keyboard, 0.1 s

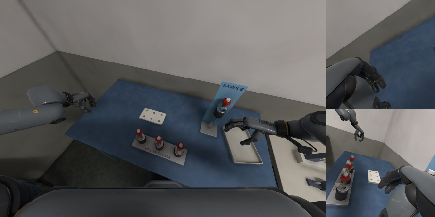R 329 465 208, -43 90 -8, -69 -27 67, 71, tips 17 3 124, 28 90 125, 6 91 125, -13 41 67. L -401 473 374, 0 100 0, -1 0 -100, 27, tips 17 -25 124, 25 -68 124, 6 -69 124, -13 -40 67. Base. Head 0 52. Camera 696, 0 79 62, 100 0 0

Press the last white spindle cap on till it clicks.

R> d26 f1 w8 k1 e5 l3
